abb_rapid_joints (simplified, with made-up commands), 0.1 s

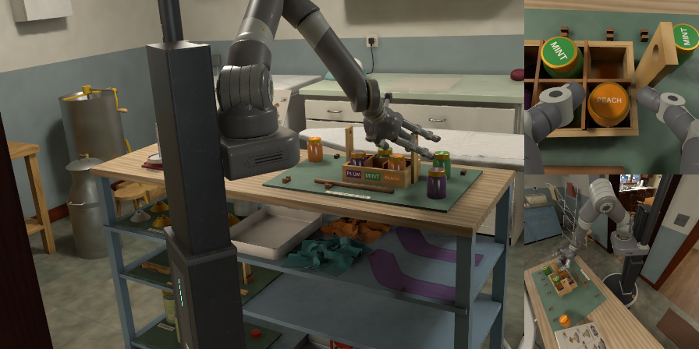R joints -56 50 -51 133 121 63 -59, 601 153 135, 62 35 -71, 51 -86 2, 52, tips 0 -39 175, 30 122 159, 0 36 178, -30 124 157. Torso joints 881. Base. Camera -437 -1302 645, 35 88 -31, 92 -40 -8
MoveAbsJ [-56.1,50.3,-51.3,133.3,120.9,63.2,-59.0], v10, fine, tool0;
g_MoveTo 52.0;
Set_thumb [0.0,-39.0,175.5];
Set_index [30.3,122.4,159.2];
Set_middle [0.0,36.3,177.7];
Set_ring [-30.3,124.1,157.1];
Set_torso [880.8];
Set_base [0.0,0.0,0.0];

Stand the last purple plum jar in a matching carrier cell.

MoveAbsJ [-56.9,47.4,-52.9,133.8,119.0,61.1,-57.4], v150, fine, tool0;
g_MoveTo 52.5;
Set_thumb [0.0,-38.7,175.5];
Set_index [30.3,125.2,157.1];
Set_ring [-30.3,124.4,156.7];
Set_base [-0.2,0.0,0.0];
